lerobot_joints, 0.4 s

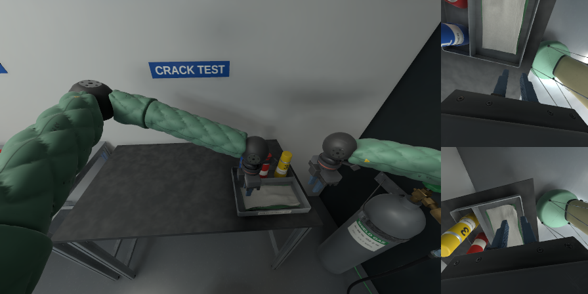R joints 71 83 -82 135 -101 83 -37, 510 -408 172, 1 0 -100, -100 0 -1, 26. L joints 94 14 -105 121 85 -76 17, 509 -138 171, 1 0 -100, -100 -1 -1, 25. Torso joints 747. Base. Camera 147 -11 697, 77 -4 -64, -6 -100 0
{"right_j1.pos": 70.8, "right_j2.pos": 82.9, "right_j3.pos": -82.4, "right_j4.pos": 135.1, "right_j5.pos": -100.5, "right_j6.pos": 83.2, "right_j7.pos": -37.5, "right_grip.pos": 24, "left_j1.pos": 94.4, "left_j2.pos": 14.3, "left_j3.pos": -105.1, "left_j4.pos": 121.3, "left_j5.pos": 85.2, "left_j6.pos": -75.8, "left_j7.pos": 17.5, "left_grip.pos": 23, "t1.pos": 747.4, "forward.pos": 0.0, "left.pos": 0.0, "turn_left.pos": 0.0}

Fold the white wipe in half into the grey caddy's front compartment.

{"right_j1.pos": 73.0, "right_j2.pos": 85.2, "right_j3.pos": -80.4, "right_j4.pos": 135.7, "right_j5.pos": -96.7, "right_j6.pos": 86.2, "right_j7.pos": -39.6, "right_grip.pos": 24, "left_j1.pos": 96.5, "left_j2.pos": 16.2, "left_j3.pos": -103.1, "left_j4.pos": 123.6, "left_j5.pos": 88.4, "left_j6.pos": -77.1, "left_j7.pos": 17.3, "left_grip.pos": 23, "t1.pos": 747.9, "forward.pos": 0.0, "left.pos": 0.0, "turn_left.pos": 0.0}
